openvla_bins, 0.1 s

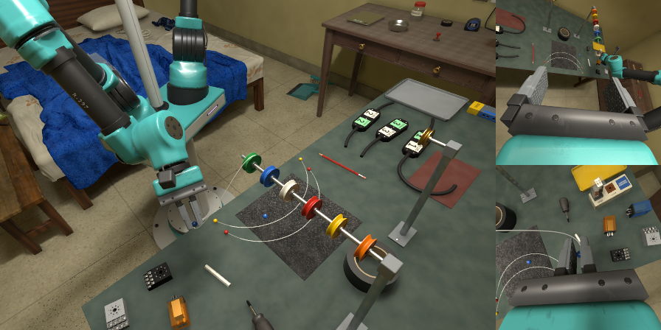R -111 114 594, 36 93 1, -90 35 -26, 10. L -37 -520 735, 36 89 -27, -82 17 -54, 94. Camera 689, -6 -71 -70

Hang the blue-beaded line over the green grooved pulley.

139 129 140 125 131 130 21 128 128 128 128 128 128 255
